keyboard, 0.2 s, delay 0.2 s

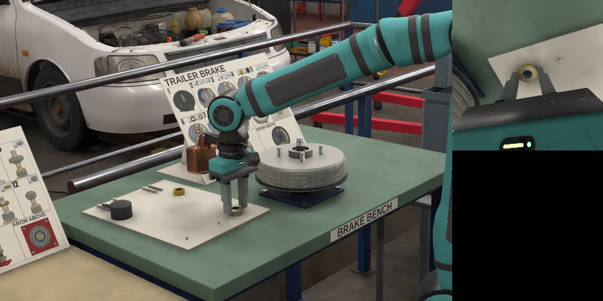R -12 637 1603, 0 100 0, -71 0 -70, 39. Camera 1466, -2 30 95, 100 5 0

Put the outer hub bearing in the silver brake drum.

> d1 r20 w1 x6
